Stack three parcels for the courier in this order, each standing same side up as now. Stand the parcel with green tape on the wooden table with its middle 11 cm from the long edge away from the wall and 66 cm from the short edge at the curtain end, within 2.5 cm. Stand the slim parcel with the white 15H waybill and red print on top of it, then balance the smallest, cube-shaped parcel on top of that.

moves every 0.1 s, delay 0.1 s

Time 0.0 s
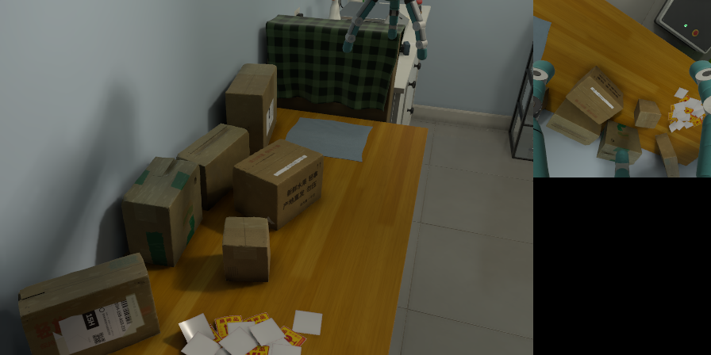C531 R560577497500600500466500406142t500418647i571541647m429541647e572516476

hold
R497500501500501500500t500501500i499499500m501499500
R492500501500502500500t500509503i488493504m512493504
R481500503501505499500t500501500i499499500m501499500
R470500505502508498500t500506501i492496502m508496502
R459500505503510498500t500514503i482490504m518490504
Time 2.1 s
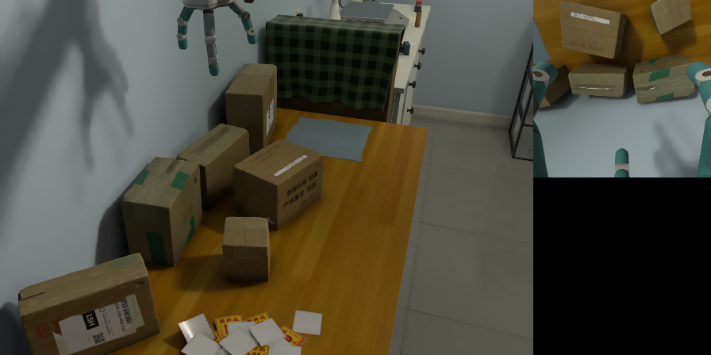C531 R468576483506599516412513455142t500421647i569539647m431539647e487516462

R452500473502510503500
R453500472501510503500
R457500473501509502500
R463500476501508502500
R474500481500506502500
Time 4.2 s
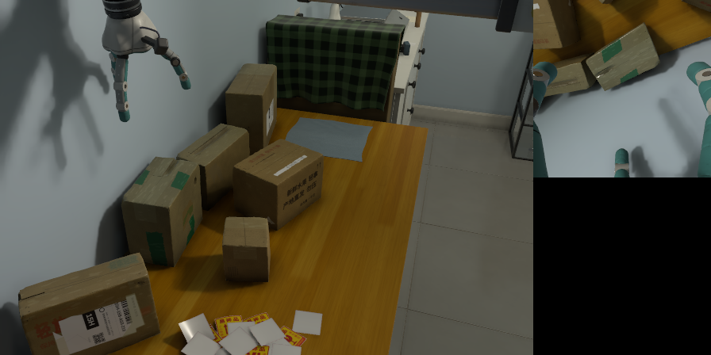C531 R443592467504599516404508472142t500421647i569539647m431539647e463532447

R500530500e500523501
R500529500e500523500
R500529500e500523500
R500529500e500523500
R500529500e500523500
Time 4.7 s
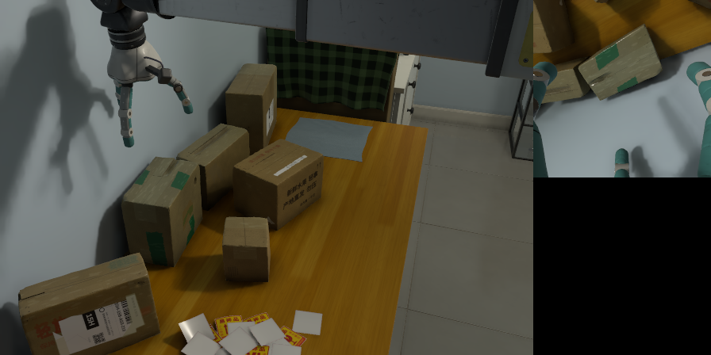C531 R443606467504599516404508472142t500421647i569539647m431539647e463544447

R500529500e500523500
R500530500e500523501
R500529500e500523500
R500530500e500523500
R500530500e500523500
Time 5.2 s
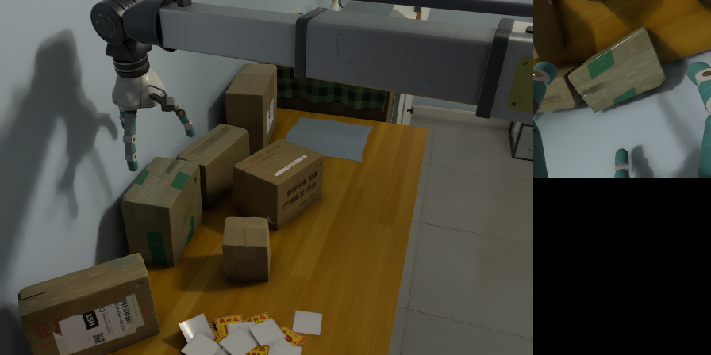C531 R443617467504599516404508472142t500421647i569539647m431539647e463557447

R500529500e500523500
R500529500e500523500
R500529500e500523500
R500528500e500523500
R500526500e500523499
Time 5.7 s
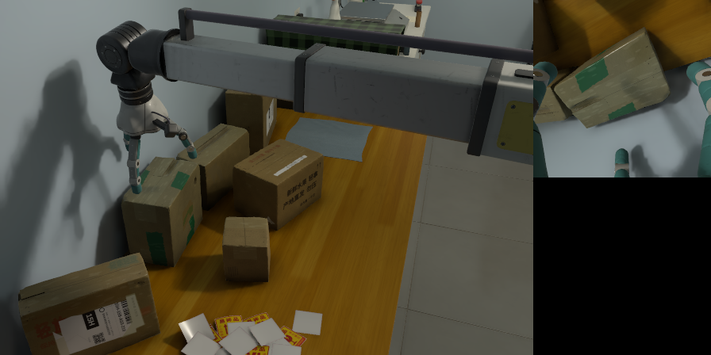C531 R443630467504599516404508472142t500421647i569539647m431539647e463569447

R500521500e499522498
R500515500e499515499
R500507500e500507500
hold
hold
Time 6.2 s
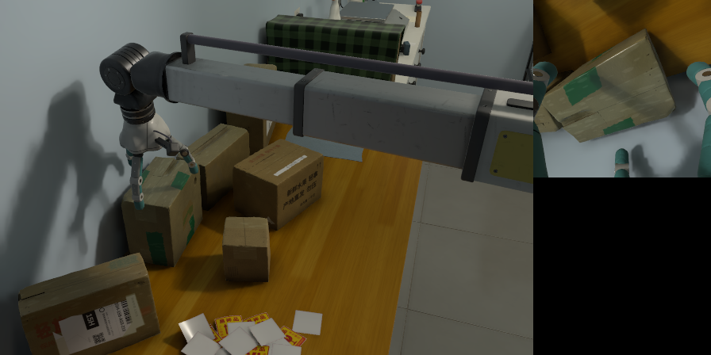C531 R443636467504598517404509472142t500421647i569539647m431539647e462576446

R503500497500501500500
R504500495
R496500499500501500500
R486500505500501500500
R486500506
hold
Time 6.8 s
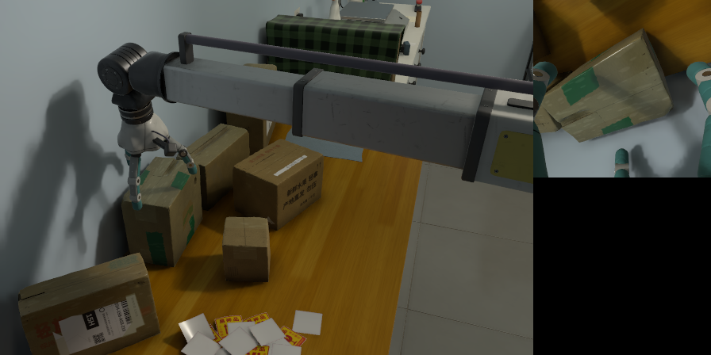C531 R440636467504598517404509474142t500421647i569539647m431539647e459576447

hold
R501500500
hold
R500505500e500505500
R500512500e499512500
R500518500e499518500
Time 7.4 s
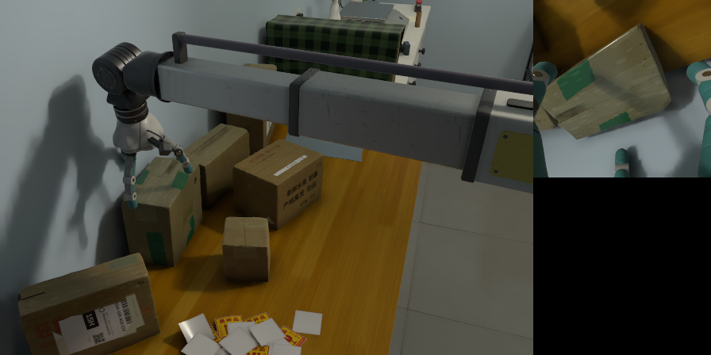C531 R439637467504598517404508474142t500421647i569539647m431539647e459578447

R500516500e499516500
R500509500e499509500
R500502500
hold
hold
hold
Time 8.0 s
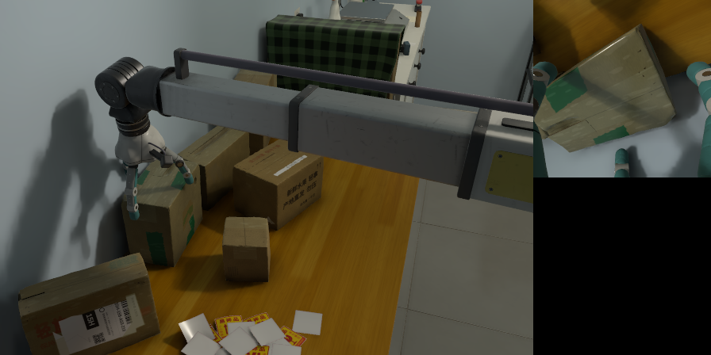C531 R439643467504598517404508474142t500421647i569539647m431539647e459582447

R500502500
R500508500e499508500
R500516500e499516500
R500522500e500521501
R500522500e499522500
R500516500e499516500
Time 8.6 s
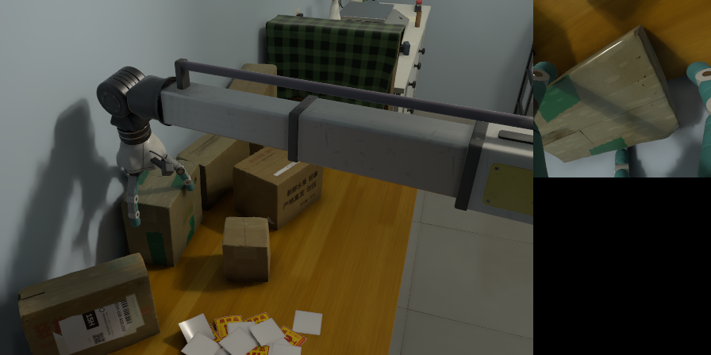C531 R439649467504598517404508474142t500421647i569539647m431539647e459590447

R500507500
hold
hold
hold
hold
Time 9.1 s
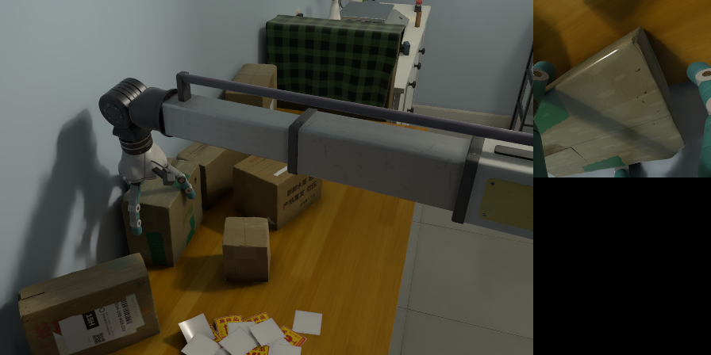C531 R440652467504598517404508474142t500420646i569539647m431539647e459592447

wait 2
Rt500502500
Ri498499500m502499500
Ri495497500m505497500
Ri492496500m508496500
Ri491495500m509495500
Ri491495500m509495500
Rt500503501i499500500m501500500
